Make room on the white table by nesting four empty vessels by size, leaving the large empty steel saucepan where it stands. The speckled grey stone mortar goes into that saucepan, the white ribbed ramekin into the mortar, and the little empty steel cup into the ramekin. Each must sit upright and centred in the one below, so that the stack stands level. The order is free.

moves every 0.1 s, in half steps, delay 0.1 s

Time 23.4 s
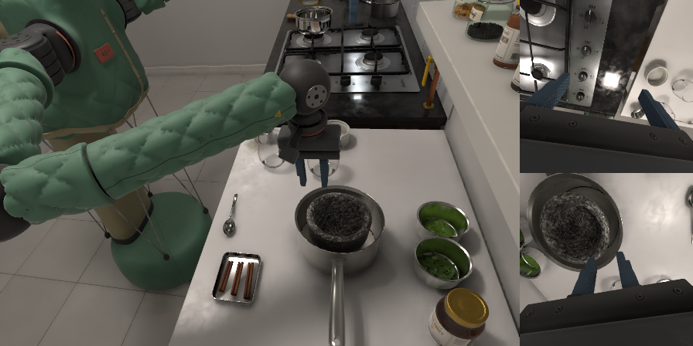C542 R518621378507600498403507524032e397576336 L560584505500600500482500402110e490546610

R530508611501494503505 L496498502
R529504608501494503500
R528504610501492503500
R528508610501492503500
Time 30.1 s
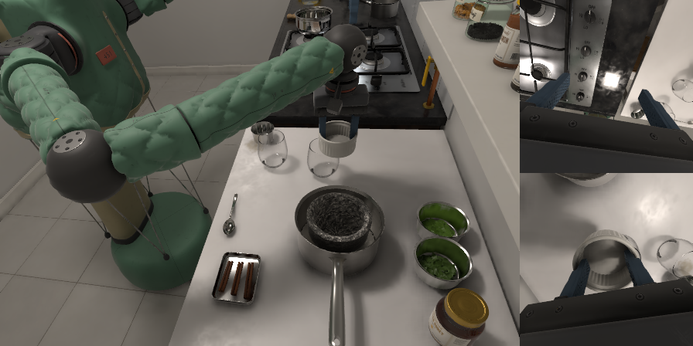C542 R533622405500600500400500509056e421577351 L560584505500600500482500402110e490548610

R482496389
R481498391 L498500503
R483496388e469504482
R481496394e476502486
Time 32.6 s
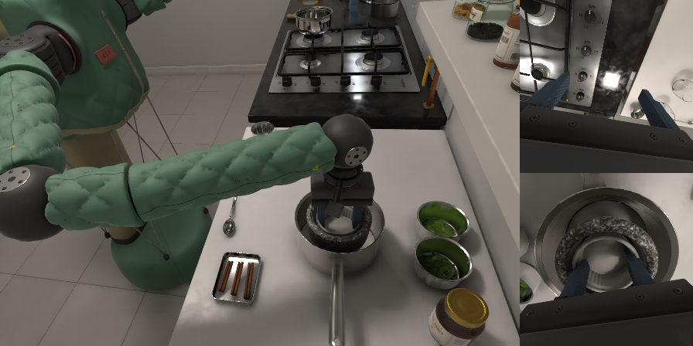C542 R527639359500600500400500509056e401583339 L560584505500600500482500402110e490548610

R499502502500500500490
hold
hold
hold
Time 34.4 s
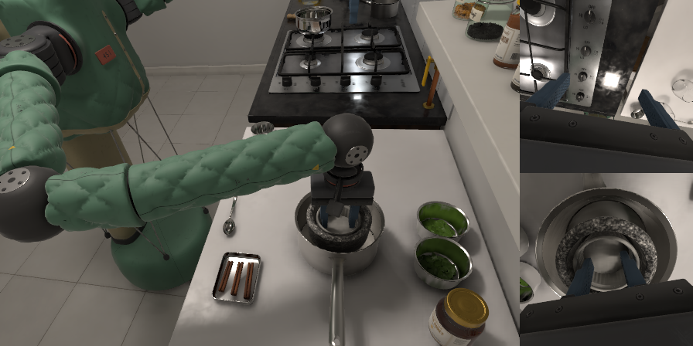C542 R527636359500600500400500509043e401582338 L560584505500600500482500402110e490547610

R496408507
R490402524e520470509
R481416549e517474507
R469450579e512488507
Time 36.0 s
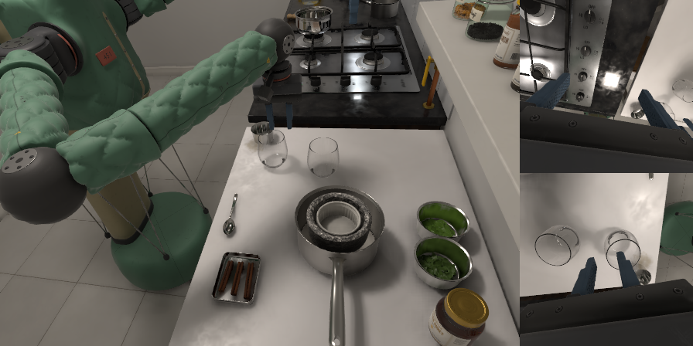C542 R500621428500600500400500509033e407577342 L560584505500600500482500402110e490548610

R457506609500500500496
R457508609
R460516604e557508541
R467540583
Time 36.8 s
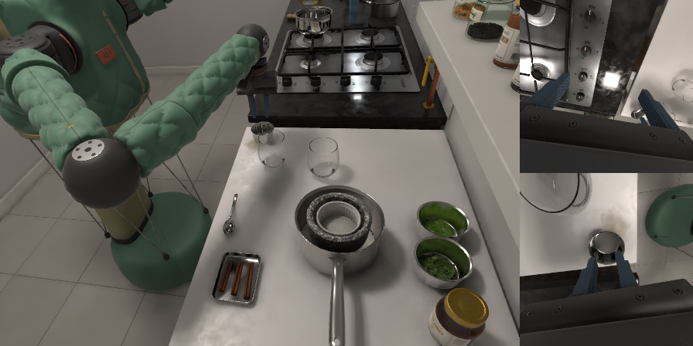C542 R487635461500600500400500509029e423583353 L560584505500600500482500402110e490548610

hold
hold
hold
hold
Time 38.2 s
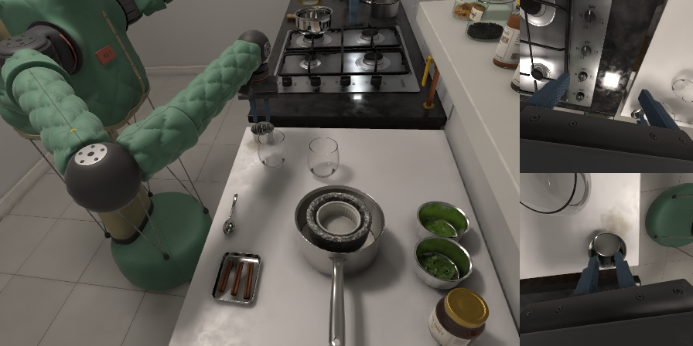C542 R488637461500600500400500509026e423585353 L560584505500600500482500402110e490548610

R498510503
R497526505e507514509
R497542505e505522508
R498550503e503528506
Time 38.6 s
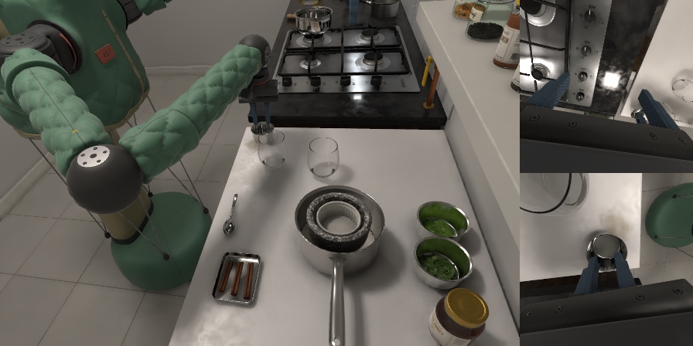C542 R488641461500600500400500509026e423586353 L560584505500600500482500402110e490547610

R496550502e505528508
R501534503e507520509
R499516502
R497504501498500499519
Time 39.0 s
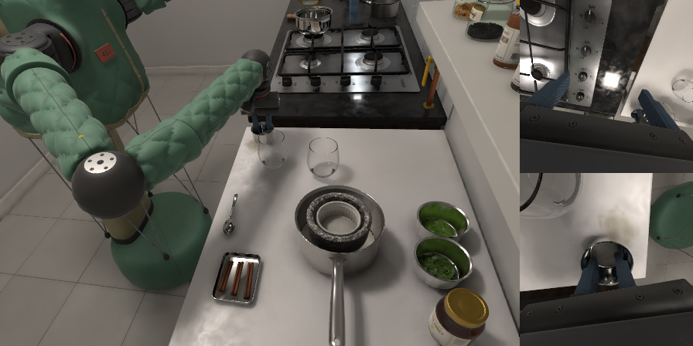C542 R488651461500600500400499509026e423590353 L560584505500600500482500402110e490547610

hold
R498496503500500500500
hold
hold
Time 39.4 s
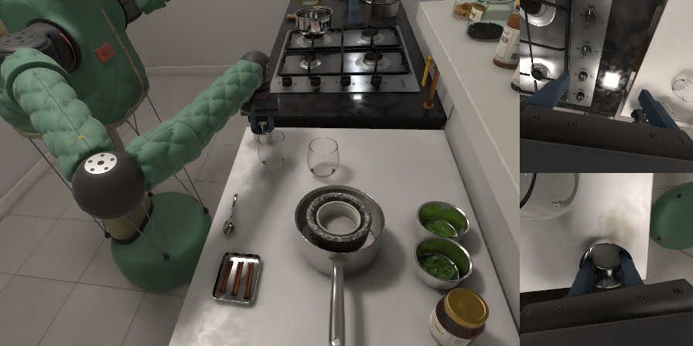C542 R488651461500600500400500509039e423591353 L560584505500600500482500402110e490547610

hold
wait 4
R499480502
R499458502
R499430502
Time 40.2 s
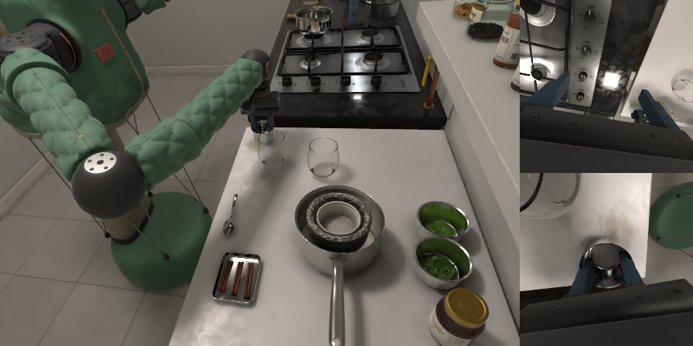C542 R488649461500600500400500509039e423590353 L560584505500600500482500402110e490547610

R499408502
R500396496e508454502
R505398484
R517420455
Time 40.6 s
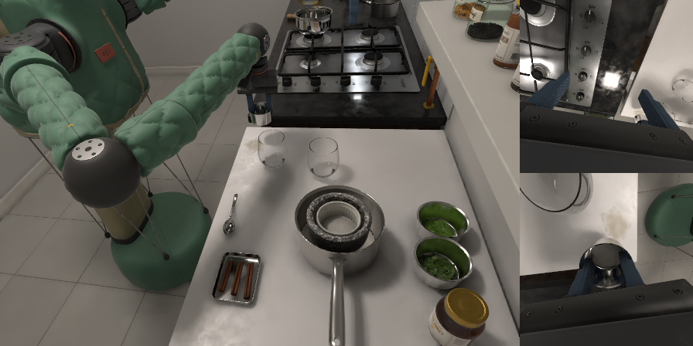C542 R488627459500600500400500509039e423580352 L560584505500600500482500402110e490547610

R529454424
R533480404
R537492399
R540498396e465498477
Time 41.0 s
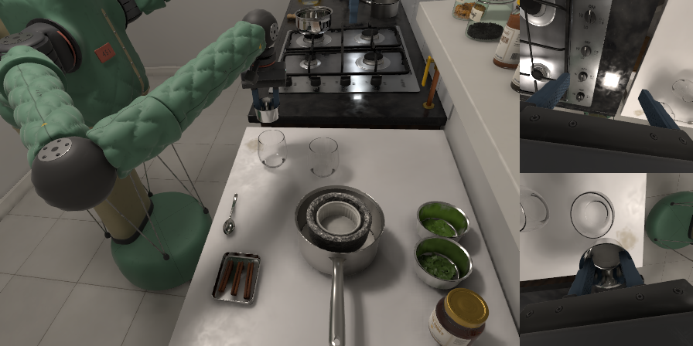C542 R494622444500600500400499509039e416578347 L560584505500600500482500402110e490547610

R539498398
R538496400
R538498400
R539498398
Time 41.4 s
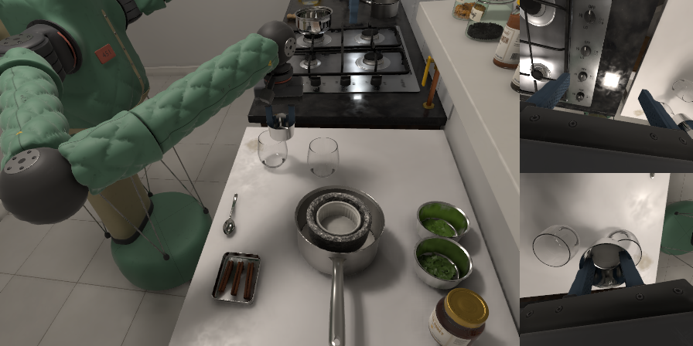C542 R503622422499600500400499509039e407577342 L560584505500600500482500402110e490547610

R537498401e486498492
R537496401 L498498503
R538496400
R537496401
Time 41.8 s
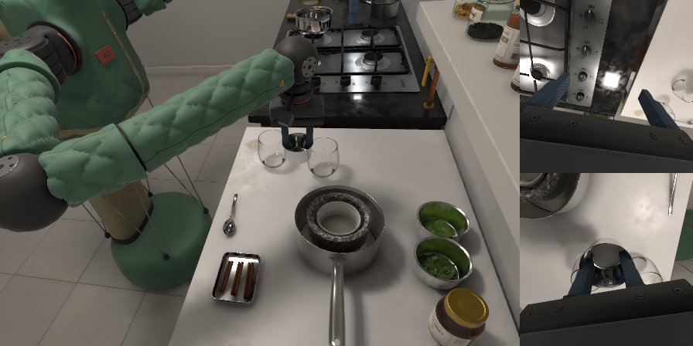C542 R511622400499600500400499509039e401577339 L560584505500600500482500402110e490548610

R538498400
R537498401e512500507
R537498401e517498507
R536496407e521500512
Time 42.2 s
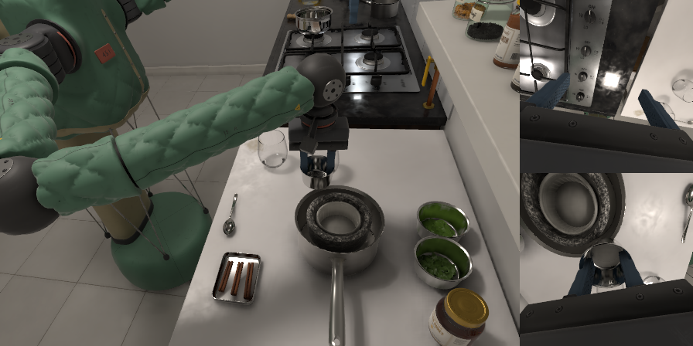C542 R521622376499600501400499509039e399576338 L560583505500600500482500402110e490546610

R532498414e527506513
R527494435
R516498454
R508494479
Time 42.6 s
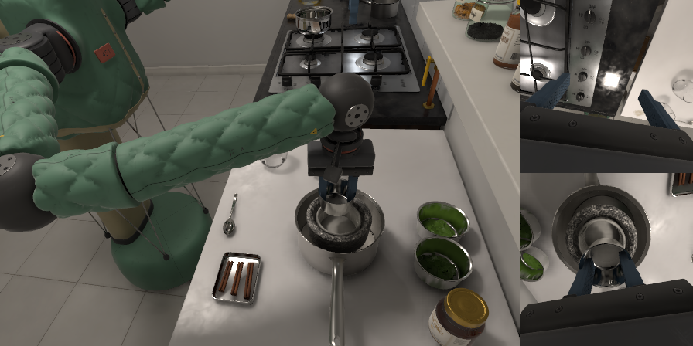C542 R526623362499600500400499509039e401576338 L560584505500600500482500402110e490547611

hold
hold
hold
hold
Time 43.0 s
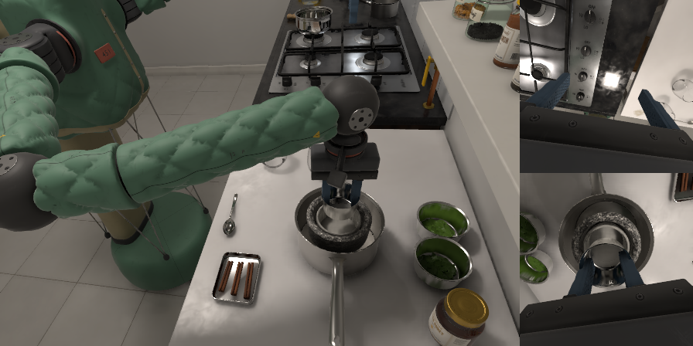C542 R527623360500600500400500509039e401576338 L560584505500600500482500402110e490547611

hold
R499510502
R498526503
R498546503
R499554502
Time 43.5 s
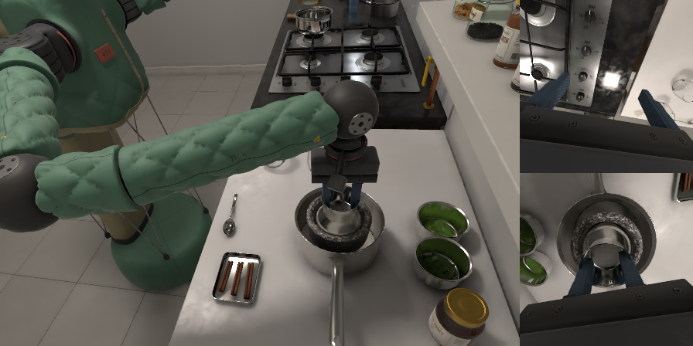C542 R527626360500600500400500509039e401577339 L560584505500600500482500402110e490547610

R499552502
R496536502
R498522503
R496516502
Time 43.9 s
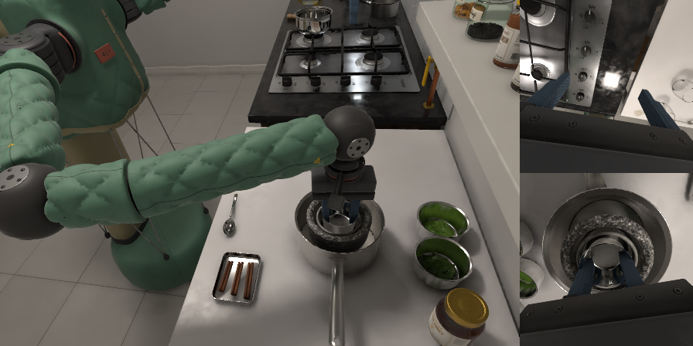C542 R527636360500600500400500509040e401582339 L560584505500600500482500402110e490547610

R498506503
hold
hold
hold
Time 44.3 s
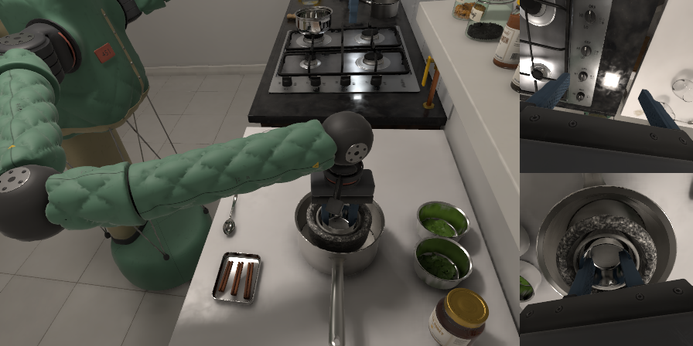C542 R527638360500600500400500509039e401583339 L560584505500600500482500402110e490547610

R499500502500500500490
R499500502500500500490
R499500502500500500493
hold
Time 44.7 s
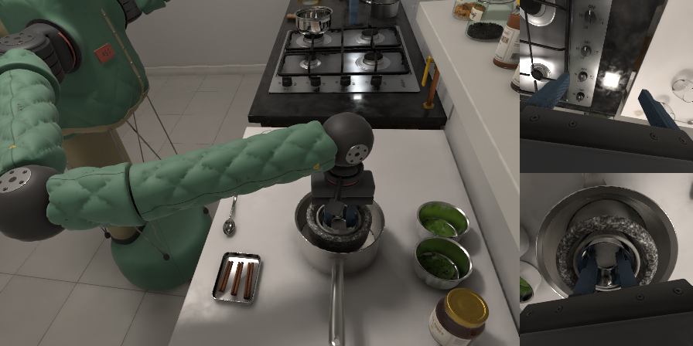C542 R527639360500600500400500509029e401583339 L560584505500600500482500402110e490547610

hold
hold
hold
hold
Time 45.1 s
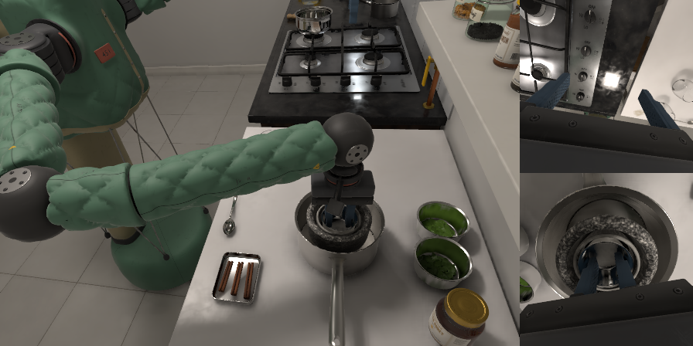C542 R527639360500600500400500509027e401583339 L560584505500600500482500402110e490547611

hold
R498480503e520490509
R496460502e518484508
R498430503
R496416502500500500523
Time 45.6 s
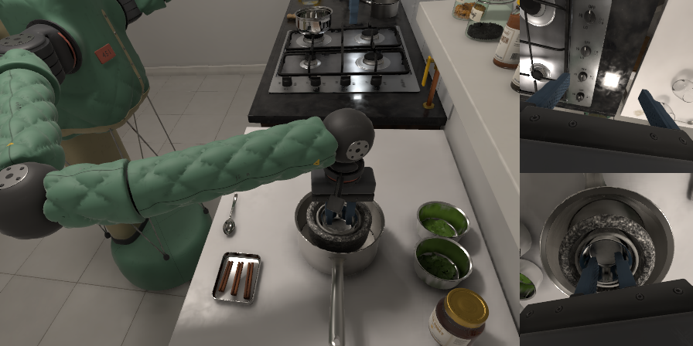C542 R527635360500600500400500509027e401580338 L560584505500600500482500402110e490547610

R496402502
R494398503499500502540
R481400505499500502540e512468507
R467414509500500500540e500472500
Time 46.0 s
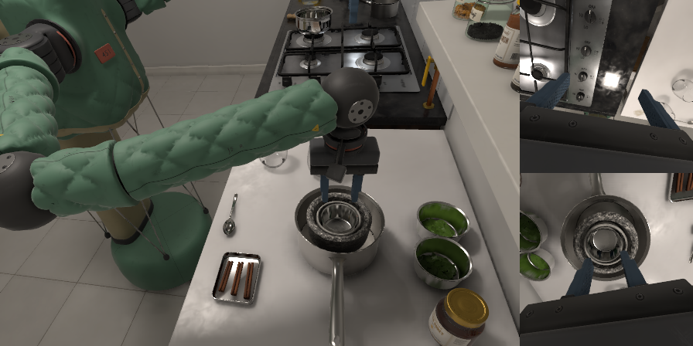C542 R526617360500600500400500509054e401575339 L560584505500600500482500402110e490547611

R463434508500500500537
R470454508
R483478506
hold
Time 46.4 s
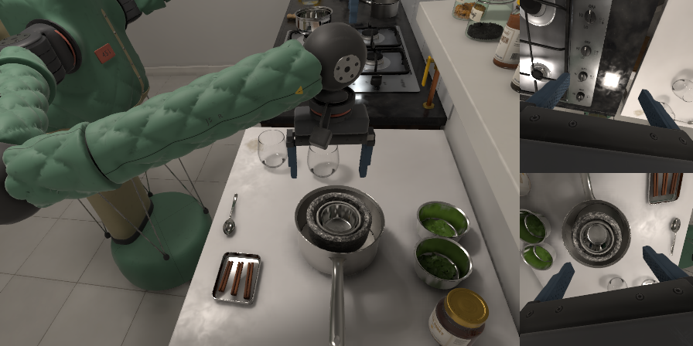C542 R520603361500600500400500509110e397570337 L560584505500600500482500402110e490547611

hold
hold
hold
hold
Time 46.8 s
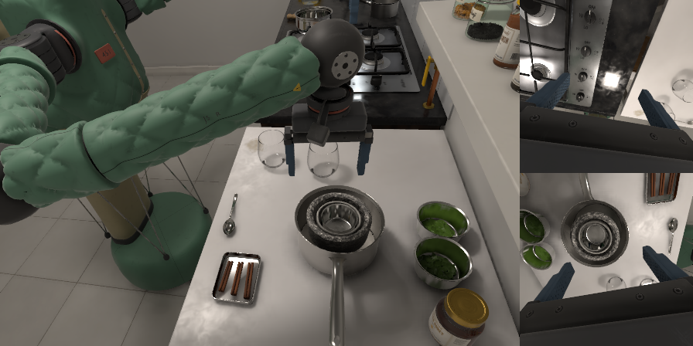C542 R520603361499600500400499509110e397569336 L560584505500600500482500402110e490547610

hold
hold
hold
L499498502
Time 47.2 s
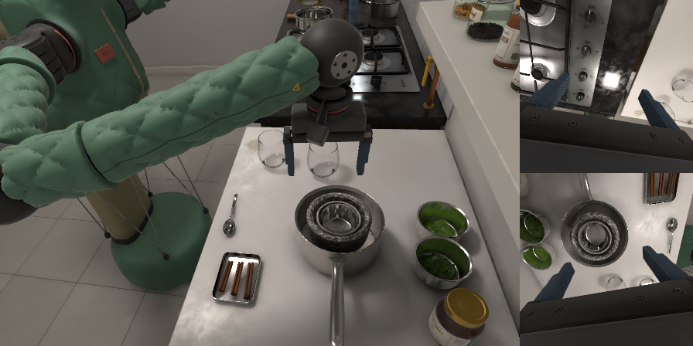C542 R519602361499600500400499509110e397569336 L560584505500600500482500402110e490547610

hold
hold
hold
hold
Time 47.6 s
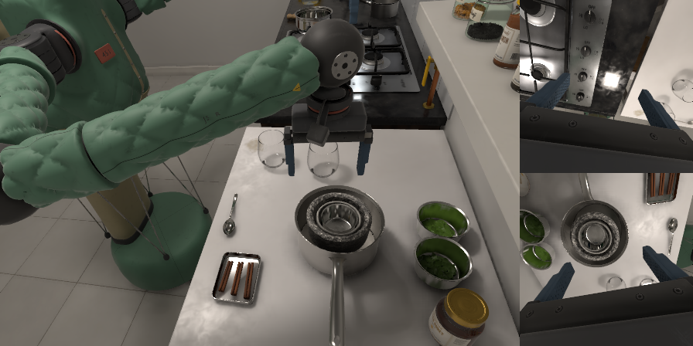C542 R520603361499600500400499509110e397569336 L560584505500600500482500402110e490547610

hold
hold
hold
hold
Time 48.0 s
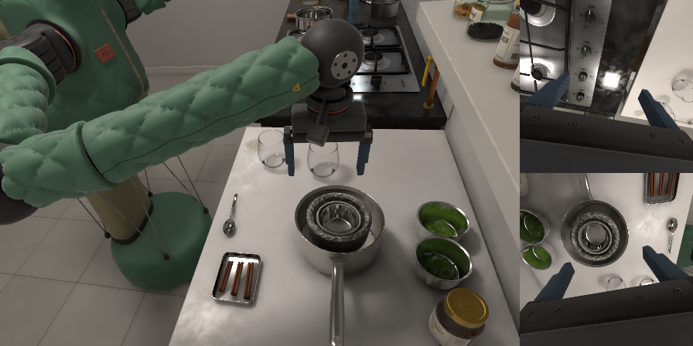C542 R519603361499600500400499509110e397569336 L560584505500600500482500402110e490547610

done
